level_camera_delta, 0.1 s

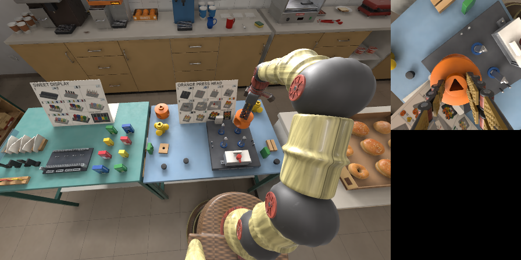R 294 682 548, 0 100 1, -51 1 -86, 41. Base. Camera 933, 0 85 53, 100 0 0

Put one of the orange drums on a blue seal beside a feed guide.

R501515502499500500491
